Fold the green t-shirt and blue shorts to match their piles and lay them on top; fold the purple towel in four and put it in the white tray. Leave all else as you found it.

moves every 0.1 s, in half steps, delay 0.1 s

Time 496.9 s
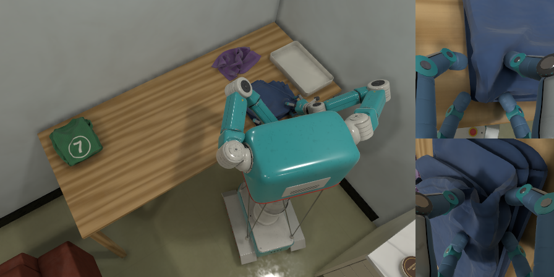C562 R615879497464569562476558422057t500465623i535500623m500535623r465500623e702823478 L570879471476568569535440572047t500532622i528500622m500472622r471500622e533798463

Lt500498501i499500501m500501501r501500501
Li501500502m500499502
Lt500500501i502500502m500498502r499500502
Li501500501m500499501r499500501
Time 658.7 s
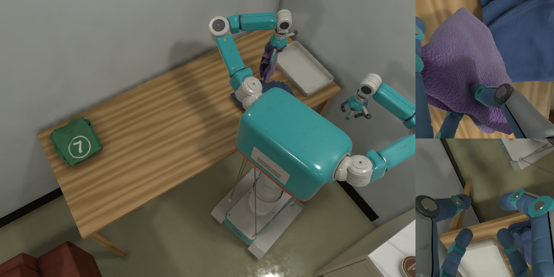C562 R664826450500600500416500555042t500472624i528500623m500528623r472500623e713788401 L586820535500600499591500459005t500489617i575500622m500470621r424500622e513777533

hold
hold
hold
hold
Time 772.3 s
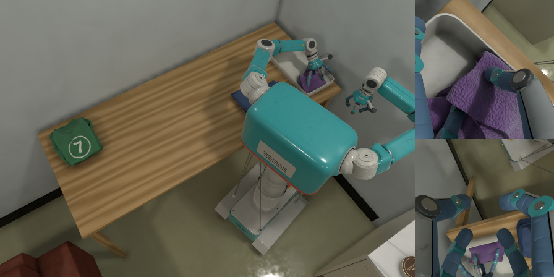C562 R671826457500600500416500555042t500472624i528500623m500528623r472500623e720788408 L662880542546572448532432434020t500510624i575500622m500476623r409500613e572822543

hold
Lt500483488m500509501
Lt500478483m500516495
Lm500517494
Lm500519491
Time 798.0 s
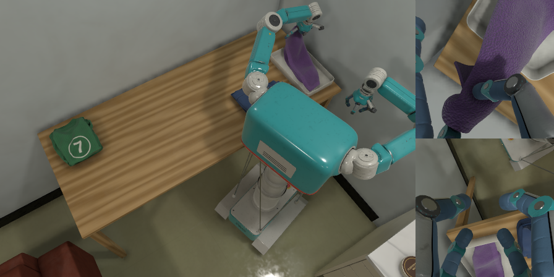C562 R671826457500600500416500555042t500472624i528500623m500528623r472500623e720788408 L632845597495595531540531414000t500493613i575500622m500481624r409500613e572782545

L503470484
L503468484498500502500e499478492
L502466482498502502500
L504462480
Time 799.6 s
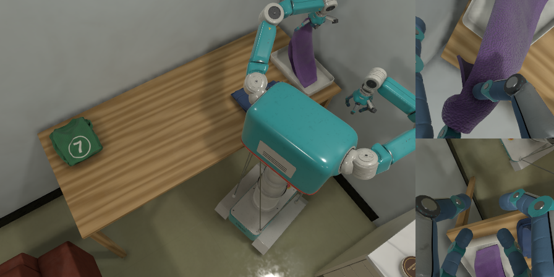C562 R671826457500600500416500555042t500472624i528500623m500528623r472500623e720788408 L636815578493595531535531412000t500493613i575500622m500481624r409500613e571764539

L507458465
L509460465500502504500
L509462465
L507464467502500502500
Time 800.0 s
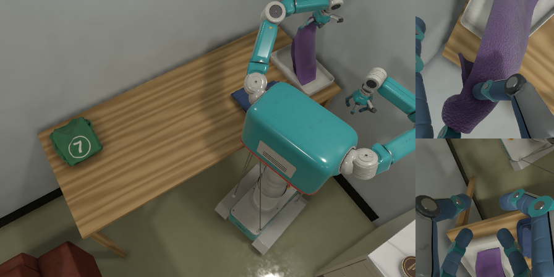C562 R671826457500600500416500555042t500472624i528500623m500528623r472500623e720788408 L638807571492595531533532411000t500493613i575500622m500481624r409500613e572760536

L504476478
hold
hold
hold
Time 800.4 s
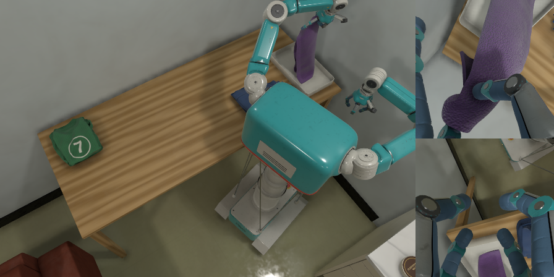C562 R671826457500600500416500555042t500472624i528500623m500528623r472500623e720788408 L640802566491594532532533411000t500493613i575500622m500481624r409500613e573757535

hold
hold
hold
hold
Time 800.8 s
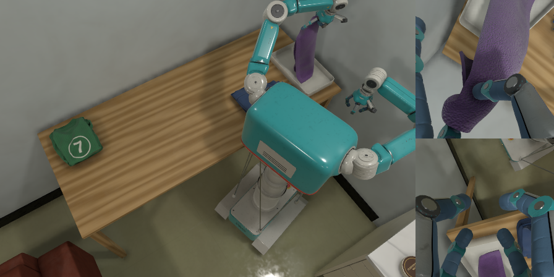C562 R671826457500600500416500555042t500472624i528500623m500528623r472500623e720788408 L640802567491594532532533411000t500493613i575500622m500481624r409500613e573757535

hold
L503482484500502502500e505486489
L507468469
L510462461500502502500
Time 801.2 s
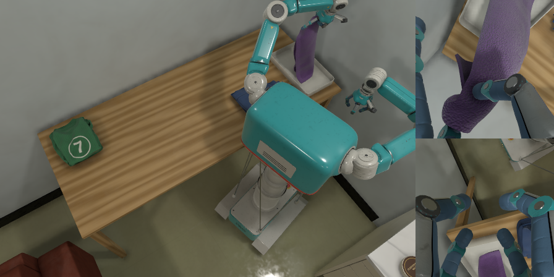C562 R671826457500600500416500555042t500472624i528500623m500528623r472500623e720788408 L640801566490594532532533411000t500493613i575500622m500481624r409500613e574756534

L510466461
L510468461500502502500
L510468461
L512470461502500502500
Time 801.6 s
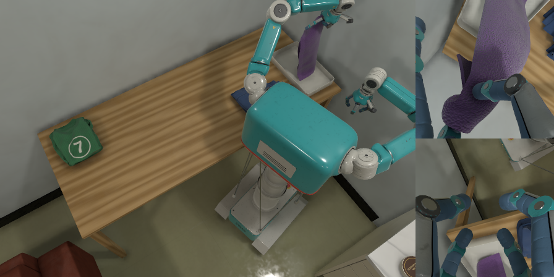C562 R671826457500600500416500555042t500472624i528500623m500528623r472500623e720788408 L642794558490594532530534411000t500493612i575500622m500481624r409500613e576752531

L514470461500500502500
L514470459
L514470459
L514472457500500502500
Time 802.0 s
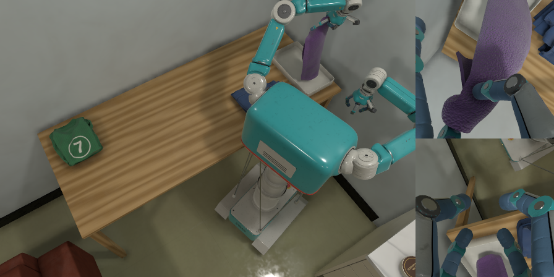C562 R671826457500600500416500555042t500472624i528500623m500528623r472500623e720788408 L645789549488594533530535411000t500493612i575500622m500481624r409500613e580749527

L516476456
L518478456
L516484456
L516490456498500500500e518484472
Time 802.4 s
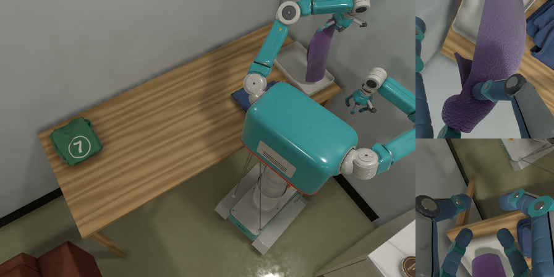C562 R671826457500600500416500555042t500472624i528500623m500528623r472500623e720788408 L649784540488594533529535411000t500493612i575500622m500481624r409500613e584747522

L518494458e517480468
L518494460498500498500e516488476
L515496463496500498500e515496485
L513498469
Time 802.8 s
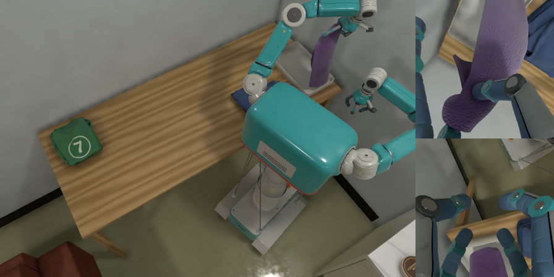C562 R671825457500600500416500555042t500472624i528500623m500528623r472500623e720788408 L653783531488594532529534411000t500493612i575500622m500481624r409500613e588744517

L513498469498500498500
L513498471
L512498473498500498500
L510498477
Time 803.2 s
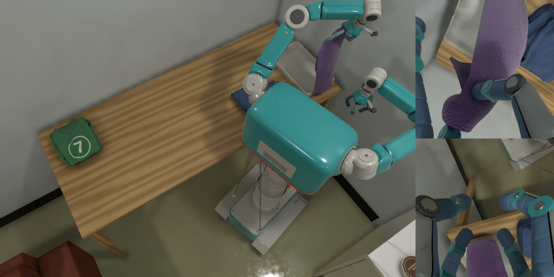C562 R671826457500600500416500555042t500472624i528500623m500528623r472500623e720788408 L656783525488595530530532410000t500493613i575500622m500481624r409500613e591744514

L508498479
L506498481
L507498483498500498500
L505498488
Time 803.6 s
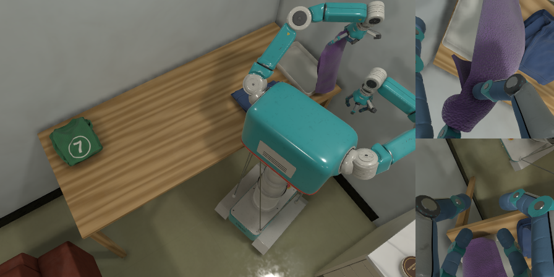C562 R671826457500600500416500555042t500472624i528500623m500528623r472500623e720788408 L659783521489595529530531410000t500493613i575500622m500481624r409500613e593744512

L503498492
hold
hold
hold
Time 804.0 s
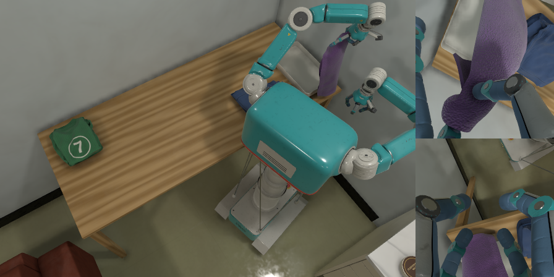C562 R671826457500600500416500555042t500472624i528500623m500528623r472500623e720788408 L660784519489595528530530410000t500493613i575500622m500481624r409500613e594744511

hold
hold
hold
hold
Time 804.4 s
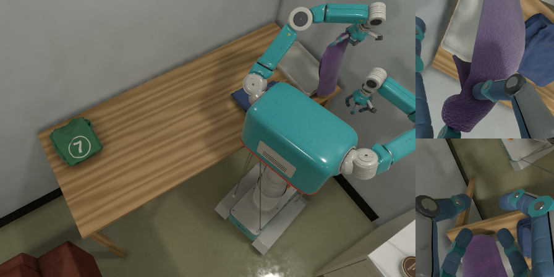C562 R671826457500600500416500555042t500472624i528500623m500528623r472500623e720788408 L660784519490595528530530410000t500493613i575500622m500481624r409500613e594744511

hold
hold
hold
hold
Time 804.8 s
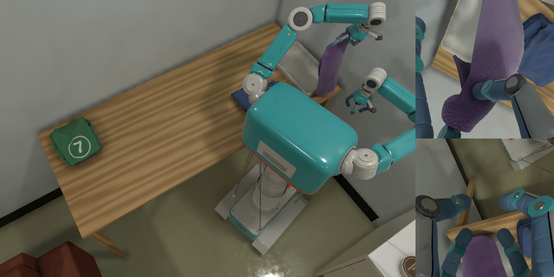C562 R671826457500600500416500555042t500472624i528500623m500528623r472500623e720788408 L660784519490595528530530410000t500493613i575500622m500481624r409500613e594744511

hold
hold
hold
hold
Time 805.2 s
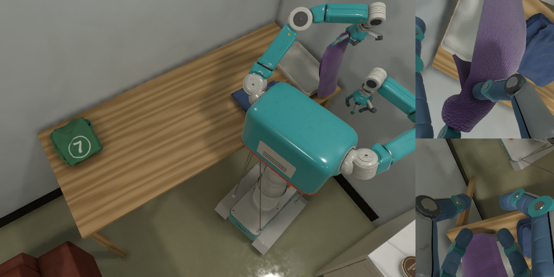C562 R671826457500600500416500555042t500472624i528500623m500528623r472500623e720788408 L660784519490595528530530410000t500493613i575500622m500481624r409500613e594744511

hold
hold
hold
hold
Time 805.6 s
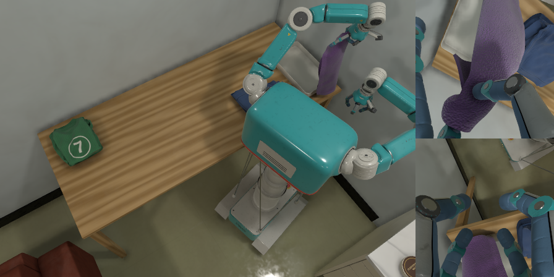C562 R671826457500600500416500555042t500472624i528500623m500528623r472500623e720788408 L660784519490595528530530410000t500493613i575500622m500481624r409500613e594744511

hold
hold
hold
hold
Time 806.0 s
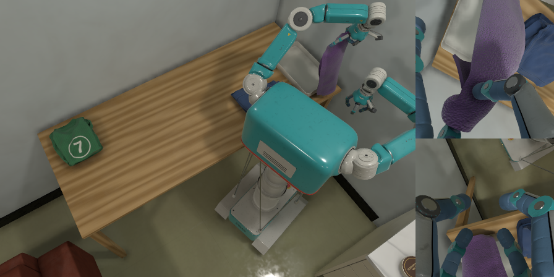C562 R671826457500600500416500555042t500472624i528500623m500528623r472500623e720788408 L660784519490595528530530410000t500493613i575500622m500481624r409500613e594744511

hold
hold
hold
hold
hold
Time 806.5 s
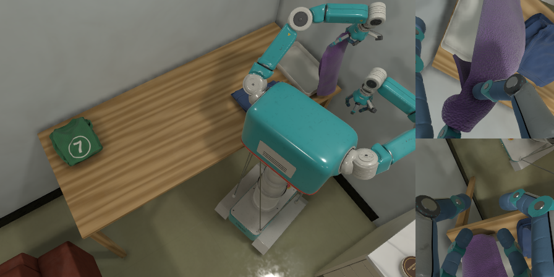C562 R671826457500600500416500555042t500472624i528500623m500528623r472500623e720788408 L660784519490595528530530410000t500493613i575500622m500481624r409500613e594744511

hold
hold
L498500498
L498502498
L498506498
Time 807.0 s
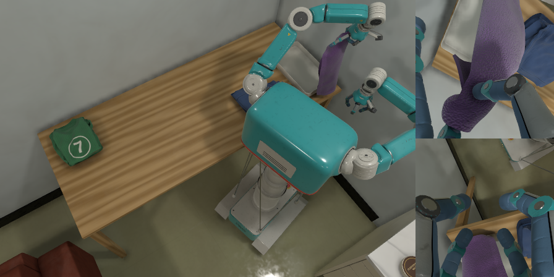C562 R671826457500600500416500555042t500472624i528500623m500528623r472500623e720788408 L660784519490595528530530410000t500493613i575500622m500481624r409500613e594744512

L498508498
L498510498498500498500
L498510500
L498512500
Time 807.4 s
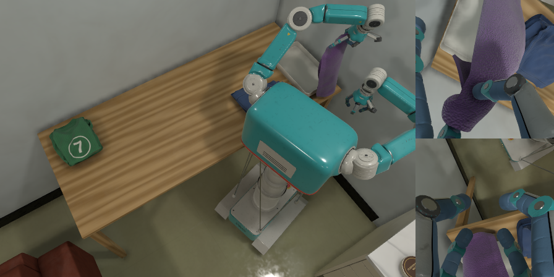C562 R671826457500600500416500555042t500472624i528500623m500528623r472500623e720788408 L660786519490596527530529409000t500493613i575500622m500481624r409500613e593745513

L498514500498500500500
L498516500498500498500
L498518500498500498500
L496516500498500498500
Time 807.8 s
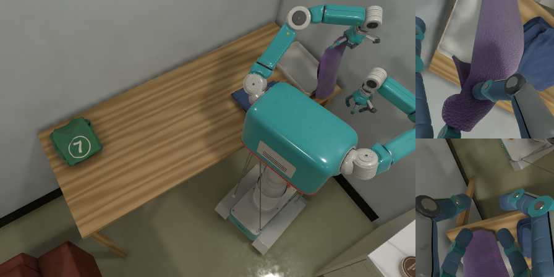C562 R671826457500600500416500555042t500472624i528500623m500528623r472500623e720788408 L660790519491596526531528409000t500493613i575500622m500481624r409500613e593746515

L496514502498500498500
L496512504498500498500
L495510507498500498500
L493508509
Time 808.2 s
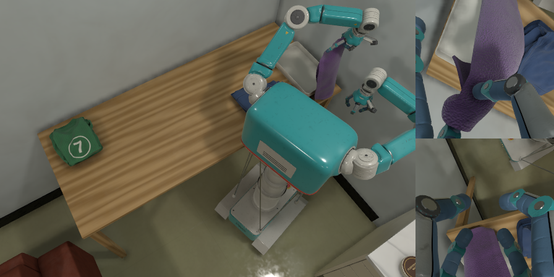C562 R671826457500600500416500555042t500472624i528500623m500528623r472500623e720788408 L659794520492597524531526409000t500493613i575500622m500481624r409500613e591747517

L489508515498502498500
L486506521
L484506526498500500500
L483506532498500500500
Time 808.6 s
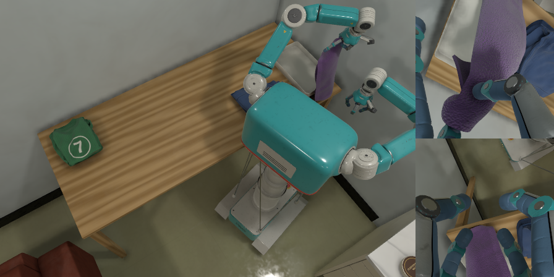C562 R671826457500600500416500555042t500472624i528500623m500528623r472500623e720788408 L657796523493597523530524408000t500493613i575500622m500481624r409500613e589748520

L483506534498500498500e479502516
L481504536498500498500
L479504536498500498500
L481506534498500498500
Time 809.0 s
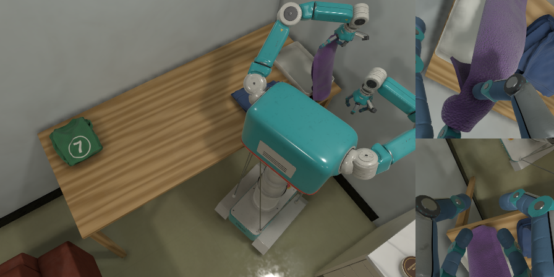C562 R671826457500600500416500555042t500472624i528500623m500528623r472500623e720788408 L654798531493597521531522408000t500493613i575500622m500481624r409500613e585749524

L483506534
L485508532498500498500
L487508529
L487510529498500498500
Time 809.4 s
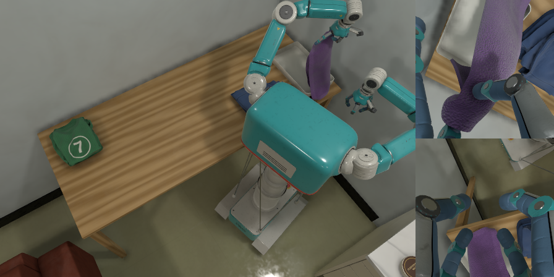C562 R671826457500600500416500555042t500472624i528500623m500528623r472500623e720788408 L651800538495598520531520407000t500493613i575500622m500481624r409500613e581751528

L487510529496500496500
L489510529
L488512527498500496500
L491512529498500496500
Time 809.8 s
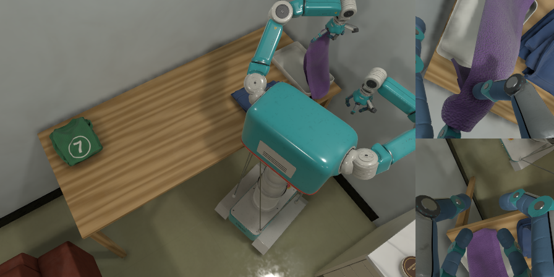C562 R671826457500600500416500555042t500472624i528500623m500528623r472500623e720788408 L648803545496598517531517407000t500493613i575500622m500481624r409500613e577754531

L491512529
L491514529496500498500
L490514527496500496500
L490514527498500496500
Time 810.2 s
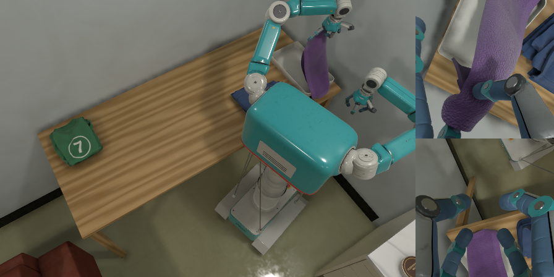C562 R671826457500600500416500555042t500472624i528500623m500528623r472500623e720788408 L647806552498599515532515406000t500493613i575500622m500481624r409500613e575757534

L490514525498500496500
L493508515
hold
hold
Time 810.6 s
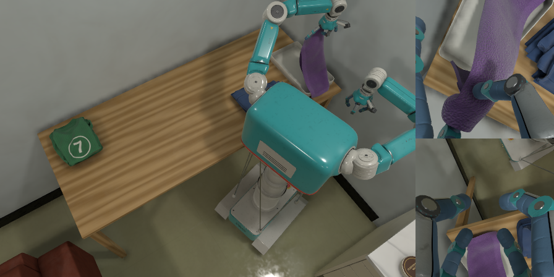C562 R671826457500600500416500555042t500472624i528500623m500528623r472500623e720788408 L645810557501599513532512406000t500494613i575500622m500481624r409500613e573760536

hold
hold
hold
L500496498
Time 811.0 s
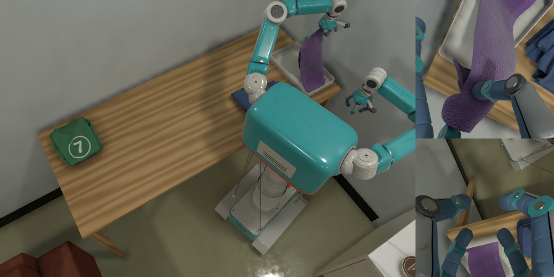C562 R671826457500600500416500555042t500472624i528500623m500528623r472500623e720788408 L645810557501599513532512406000t500494613i575500622m500481624r409500613e573760536

L498498502
L495506512
L492516523500500498500
L490520525
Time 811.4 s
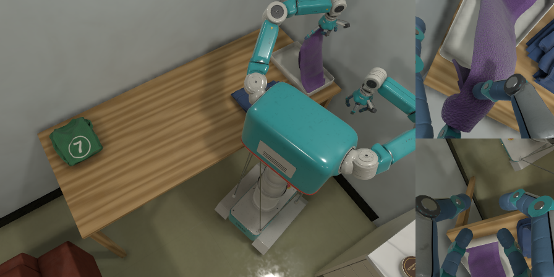C562 R671826457500600500416500555042t500472624i528500623m500528623r472500623e720788408 L645811558501599513532512406000t500494613i575500622m500481624r409500613e573760536

L492520523500498498500
L492520523
L492520523
L492522523502498498500
